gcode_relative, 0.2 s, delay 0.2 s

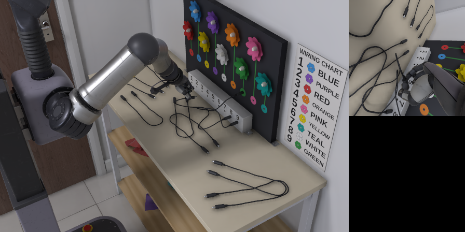R 543 -25 90, 34 -51 -79, 51 81 -30, 2, tips 14 28 90, 16 48 92, 6 38 53, -9 36 47. Base. Camera -104 -1130 1013, 36 70 -62, 87 -50 -6

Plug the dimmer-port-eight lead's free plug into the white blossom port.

G91 G1 X20.0 Y1.5 Z1.6 A-1.4 B0.1 C8.6 S0.0
